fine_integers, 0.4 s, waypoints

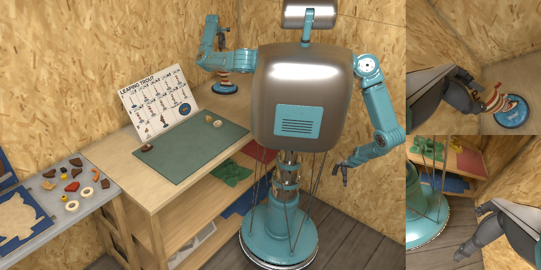R 100 -281 638, -28 3 -96, 91 34 -25, 96, tips 15 -12 123, 21 106 124, 4 106 125. L 595 438 1140, 0 -7 -100, -100 -1 0, 47, tips 15 -14 124, 22 -75 126, 4 -76 125. Base. Camera -1300 96 1950, 77 20 -61, 21 -98 -5
9973,-28101,63761,-16579,-23613,1926,9600,1506,-1199,12308,2120,10565,12424,406,10621,12530,59473,43789,114033,21929,-21769,747,4653,1546,-1404,12449,2154,-7522,12553,386,-7592,12521,0,0,0

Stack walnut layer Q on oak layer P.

9965,-28103,63761,-16578,-23614,1928,9600,1501,-1190,12311,2123,10560,12426,403,10617,12532,59374,47951,117749,21944,-21776,751,5418,1556,-1169,12448,2153,-8136,12559,387,-8129,12529,4,7,-2
